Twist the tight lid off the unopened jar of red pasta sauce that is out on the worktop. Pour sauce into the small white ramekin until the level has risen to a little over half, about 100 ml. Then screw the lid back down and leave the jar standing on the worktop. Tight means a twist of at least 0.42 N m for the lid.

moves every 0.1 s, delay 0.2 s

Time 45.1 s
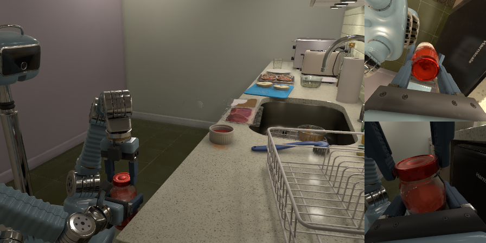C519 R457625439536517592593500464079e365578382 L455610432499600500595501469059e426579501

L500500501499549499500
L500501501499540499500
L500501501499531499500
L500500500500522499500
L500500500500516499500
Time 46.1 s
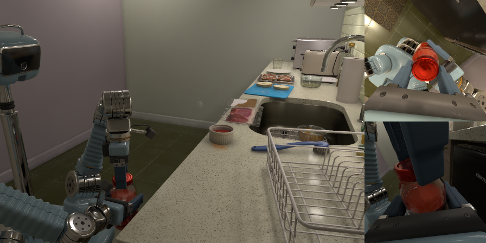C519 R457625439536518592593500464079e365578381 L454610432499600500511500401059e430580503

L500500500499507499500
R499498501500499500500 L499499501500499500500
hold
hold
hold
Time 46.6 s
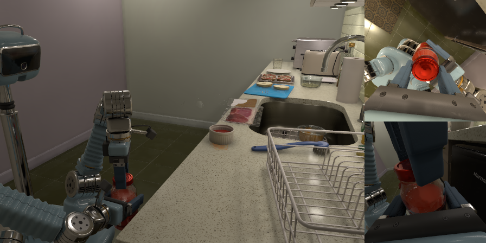C519 R458625439538517591592500461079e364579381 L455610432499600500508500400059e430580503

hold
L499498501499502500500
L499498501499504500500
L499498501499504500500
hold
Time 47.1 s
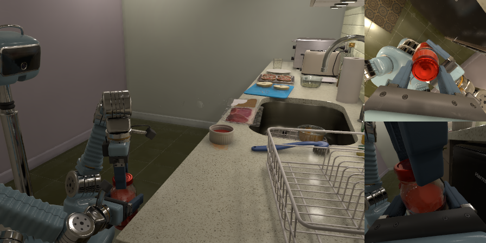C519 R458625439538518591592500462079e364579381 L455610432499600500509500400059e430580503

hold
L499498500500502500525
hold
L499495501
L500490502
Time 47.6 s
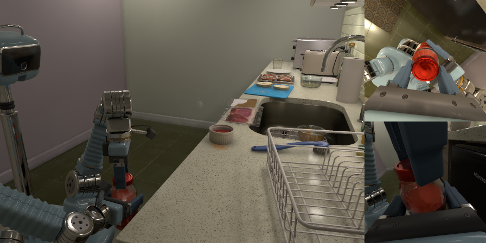C519 R458625439539518591592500461079e363579381 L455610432499600500507500400060e430580503

L500483504
L501479508
L505482521
L508486535500500499500
L512492549
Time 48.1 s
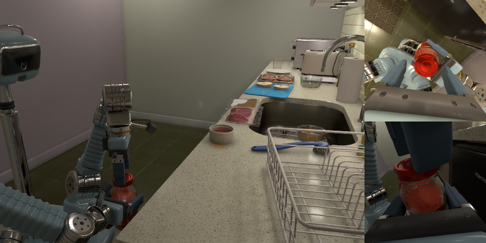C519 R458625439537517591593500462079e364579381 L455604434499600500506500400084e430580502

R499496501 L513496556
R500492500500501500500 L514499558
R501487498500503500500 L513499554
R503477496500505500500 L510498542
R504467493500507500500 L506498528
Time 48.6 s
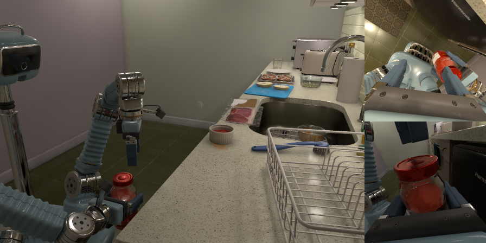C519 R458624439538517591592500462079e363579381 L462602458500600499506499400084e422578521

R507456490500509500500 L503498514
R509448488500511499500
R512442486500512499500
R514441484500513499500 L499499500
R518442482500514500500
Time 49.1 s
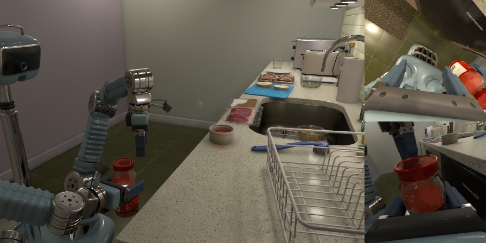C519 R461606434550518585586500449079e352581380 L465601468500600500506500400084e419577524

R521446480501515500500
R527448478501515499500 L499499501
R532452475501515499500
R537458473500514499500
R541463471500514500500
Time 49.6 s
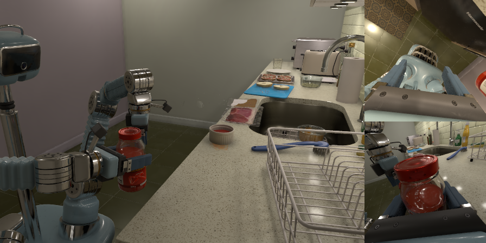C519 R472580424569518570572500430079e353580381 L465601468500600500506500400084e419577524

R544470470500514500500
R547476468501514499500
R550483468501513499500
R551488467500513499500
R551494468500513500500
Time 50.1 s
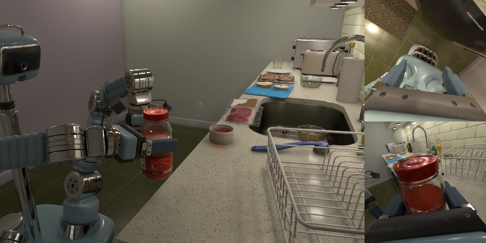C519 R493565409583518553554500416079e370578384 L465601468500600500506500400084e419577524

R552500467500513500500
R551507468500513500500
R549513470500513499500
R544517473500513499500
R539521475500512500500
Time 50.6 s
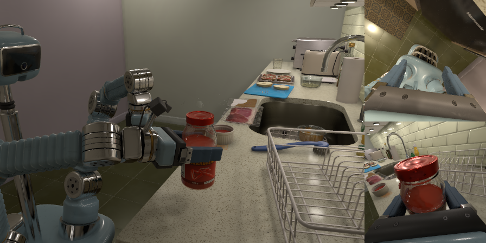C519 R518565392592518534535500406079e390580386 L465601468500600500506500400084e419577524

R531522479500510500500
R523521484500509500500
R515517490499507500500
R509513495499505500500
R504507497
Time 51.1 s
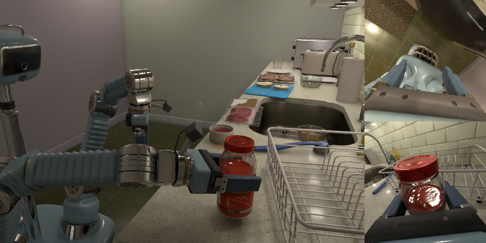C519 R534576381597517517517501402079e401583387 L465601468500600500506500400084e419577524

R501504499500501500500
hold
hold
hold
hold
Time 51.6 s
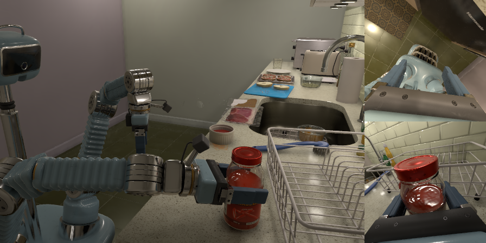C519 R536579380598517514514500401079e402584387 L465601468500600500506500400084e419577524

hold
L499499500
L499499499
hold
hold
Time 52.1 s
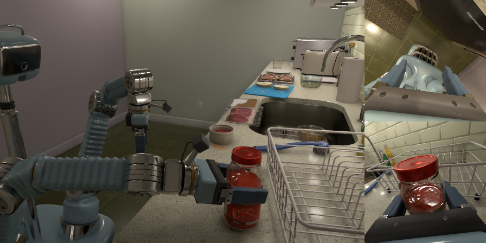C519 R536579380598517514514500401079e402584387 L465601468500600500506500400084e419577524

hold
R499497500
hold
hold
hold
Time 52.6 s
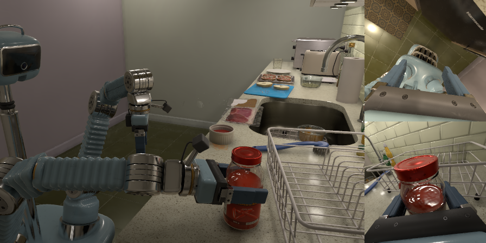C519 R536579380598517514514500401079e402584387 L465602468500600500506500400084e419577524

hold
hold
hold
hold
R499497500500500500515
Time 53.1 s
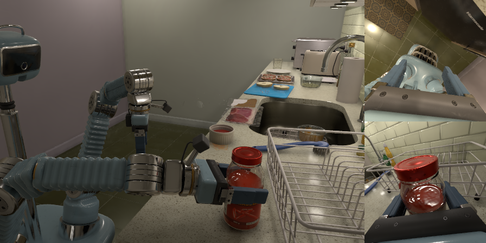C519 R537579380598517514514500401079e402584387 L465601468500600500506500400084e419577524

R499498501
hold
hold
hold
R497499500
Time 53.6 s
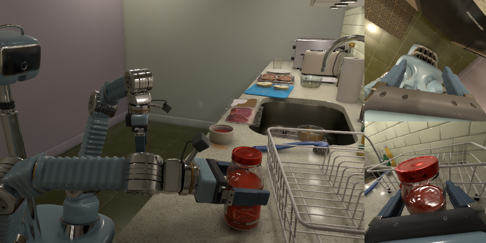C519 R536579380598517514514500401094e402584387 L465601468500600500506500400084e419577524

R494499499
R489497498
R483496498
R476494497
R472492497
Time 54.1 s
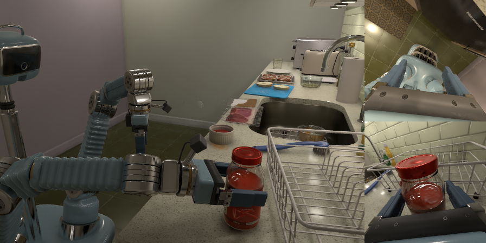C519 R535579380598517514514500401094e400583387 L465602468500600500506500400084e419577524

R468489496
R465487496
R465486495
R467486495
R474488497
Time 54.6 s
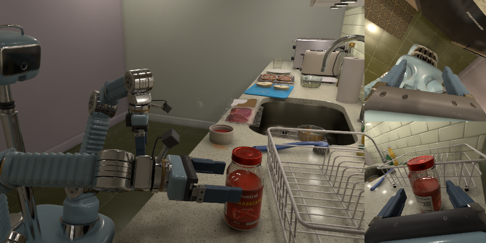C519 R521575378598517514514500401094e386579385 L465601468500600500506500400084e419577524

R482491498
R490494499
hold
hold
hold
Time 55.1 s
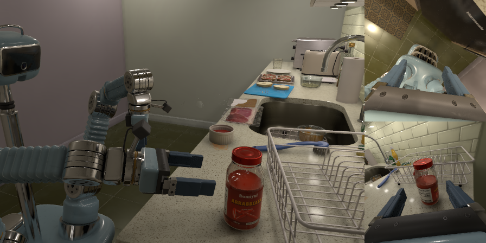C519 R510571377598517514514500401094e376578384 L465601468500600500506500400084e419577524

hold
hold
hold
hold
hold
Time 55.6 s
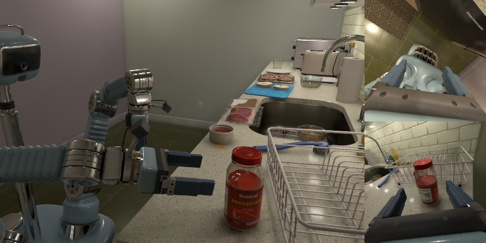C519 R510571376598517514514500401094e376578384 L465601468500600500506500400084e419577524

hold
hold
hold
hold
hold
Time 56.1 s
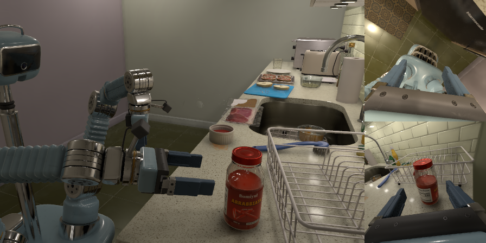C519 R510571376598517514514500401094e376578384 L465601468500600500506500400084e419577524

hold
hold
hold
hold
hold
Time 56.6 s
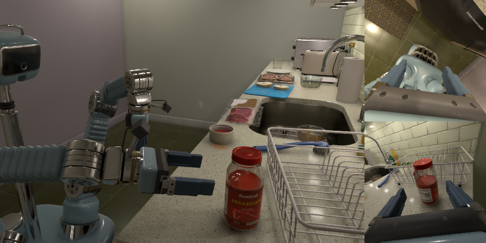C519 R510571376598517514514500401094e376578384 L465601468500600500506500400084e419577524

done
